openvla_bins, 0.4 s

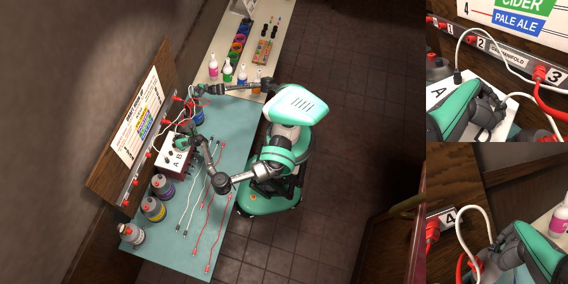R -127 -314 1949, -65 55 52, -37 -83 42, 6, tips 19 31 124, 16 59 125, 7 45 63, -10 43 56, -22 42 51. L -231 -29 1833, -37 -30 88, 85 -49 19, 7, tips 18 -30 124, 17 -58 125, 6 -45 63, -10 -43 56, -22 -42 51. Base. Camera 1857, -4 -45 -89

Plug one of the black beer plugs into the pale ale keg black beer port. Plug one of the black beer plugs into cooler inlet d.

128 130 134 128 128 128 0 128 128 128 128 128 128 128 128 128 128 128 128 128 128 128 128 128 128 128 128 128 0 128 128 128 128 128 128 128 128 128 128 128 128 128 128 128 128 128 128
